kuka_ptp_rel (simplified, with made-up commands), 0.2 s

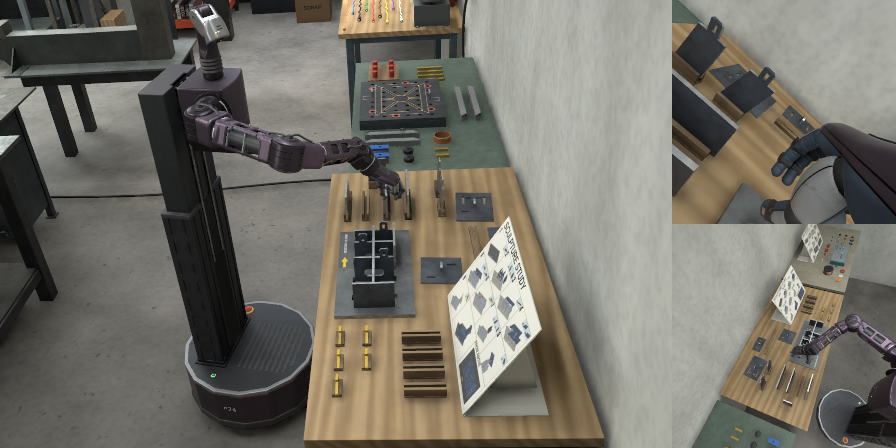R joints 87 26 -109 91 47 -52 74, 584 -30 143, 3 2 -100, 98 20 3, 21, tips 13 22 105, 20 56 105, 5 57 105, -8 34 55, -18 33 50. Torso joints 770. Base. Camera 935 -1778 1246, -24 79 -56, 97 24 -7

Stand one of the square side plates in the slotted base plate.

PTP_REL {A1 -1.12, A2 -7.38, A3 1.77, A4 -1.66, A5 -0.07, A6 -5.40, A7 3.16}
GRIP(21.0)
